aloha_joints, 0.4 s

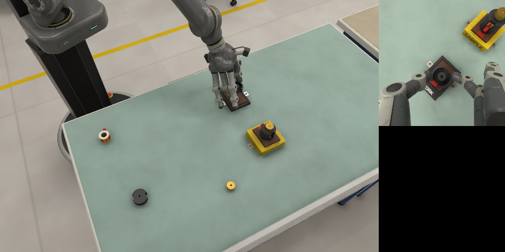R joints -35 43 -11 92 9 21 77, 708 331 84, 42 19 -89, 40 -92 0, 43, tips 0 -34 175, 30 103 174, 0 32 177, -30 95 176. Torso joints 817. Base. Camera 1124 -275 912, -41 36 -84, 69 72 -3
[-0.619, 0.758, -0.185, 1.604, 0.165, 0.366, 1.353, 0.28, 0.000, -0.034, 0.175, 0.030, 0.103, 0.174, 0.000, 0.032, 0.177, -0.030, 0.095, 0.176, 0.817, 0.000, 0.000, 0.000]

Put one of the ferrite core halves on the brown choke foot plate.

[-0.614, 0.773, -0.178, 1.605, 0.174, 0.345, 1.354, 0.18, 0.000, -0.011, 0.168, 0.030, 0.109, 0.170, 0.000, -0.003, 0.164, -0.030, 0.095, 0.176, 0.817, 0.000, 0.000, 0.000]
